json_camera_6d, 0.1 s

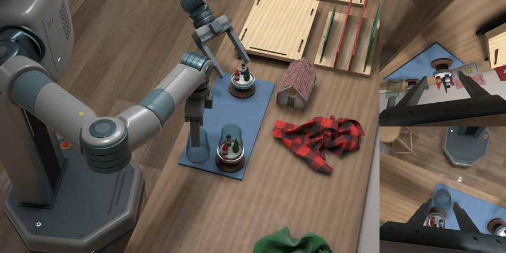R 22 18 1588, 3 65 76, 12 -76 64, 69. L 147 -197 1814, 53 85 0, 78 -49 38, 100. Camera 1333, -3 -65 -76
{"right": {"position": [0.022, 0.018, 1.588], "rotation": [-0.992, -0.074, 0.103, 0.123, -0.757, 0.642], "gripper": 0.069}, "left": {"position": [0.147, -0.197, 1.814], "rotation": [-0.327, 0.203, 0.923, 0.785, -0.486, 0.384], "gripper": 0.100}}

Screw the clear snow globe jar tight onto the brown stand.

{"right": {"position": [0.023, 0.029, 1.601], "rotation": [-0.993, -0.071, 0.099, 0.118, -0.758, 0.642], "gripper": 0.067}, "left": {"position": [0.165, -0.166, 1.813], "rotation": [-0.327, 0.203, 0.923, 0.785, -0.486, 0.385], "gripper": 0.100}}
